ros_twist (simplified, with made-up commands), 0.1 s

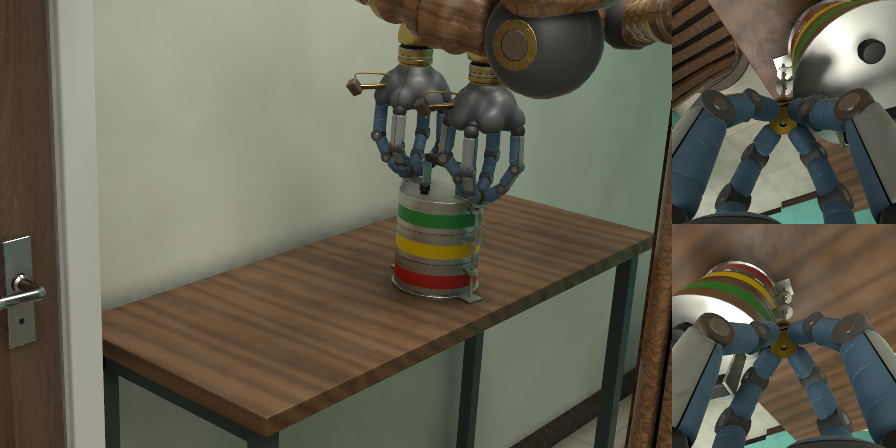R 584 -235 193, 0 0 -100, 24 -97 0, 18, tips 0 -19 178, 19 -1 177, 0 19 177, -19 1 177. L 414 -194 193, 0 0 -100, 97 23 0, 18, tips 0 18 177, 19 0 177, -1 -19 177, -18 1 176. Camera -506 1327 711, 59 -74 -32, -77 -63 4

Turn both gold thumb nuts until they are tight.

right_twist: {linear: {x: 0.000, y: 0.000, z: 0.000}, angular: {x: 0.00, y: 0.00, z: 0.00}}
right_gripper: {position: 0.004}
right_thumb: {thumb_x: 0.000, thumb_y: -0.081, thumb_z: 0.045}
right_index: {index_x: 0.110, index_y: -0.010, index_z: 0.060}
right_middle: {middle_x: 0.009, middle_y: 0.110, middle_z: 0.065}
right_ring: {ring_x: -0.096, ring_y: 0.014, ring_z: 0.056}
left_twist: {linear: {x: 0.000, y: 0.000, z: 0.000}, angular: {x: 0.00, y: 0.00, z: 0.00}}
left_gripper: {position: 0.004}
left_thumb: {thumb_x: 0.000, thumb_y: 0.085, thumb_z: 0.045}
left_index: {index_x: 0.126, index_y: -0.015, index_z: 0.071}
left_middle: {middle_x: -0.020, middle_y: -0.130, middle_z: 0.076}
left_ring: {ring_x: -0.121, ring_y: 0.015, ring_z: 0.071}
